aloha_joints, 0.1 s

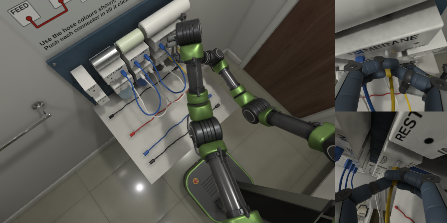R joints 8 33 64 120 -77 57, 780 -105 207, 64 77 -7, 33 -35 -88, 0, tips 0 -7 127, 12 -1 128, -12 15 133. L joints -26 67 61 21 -96 92, 786 -112 317, 59 8 -80, -26 -93 -28, 0, tips 0 8 127, 12 3 128, -12 -14 132. Torso joints 557. Base. Camera 417 254 991, 20 -20 -96, -65 -76 2
[-0.451, 1.168, 1.069, 0.364, -1.674, 1.609, 0.00, 0.000, 0.008, 0.127, 0.012, 0.003, 0.128, -0.012, -0.014, 0.132, 0.137, 0.580, 1.121, 2.093, -1.339, 0.996, 0.00, 0.000, -0.007, 0.127, 0.012, -0.001, 0.128, -0.012, 0.015, 0.133, 0.557, 0.000, 0.000, 0.000]

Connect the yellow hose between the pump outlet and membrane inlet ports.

[-0.448, 1.182, 1.039, 0.366, -1.659, 1.601, 0.00, 0.000, 0.001, 0.123, 0.012, 0.005, 0.126, -0.012, -0.001, 0.124, 0.136, 0.593, 1.098, 2.093, -1.342, 0.988, 0.00, 0.000, -0.002, 0.124, 0.012, -0.004, 0.127, -0.012, 0.002, 0.126, 0.557, 0.000, 0.000, 0.000]
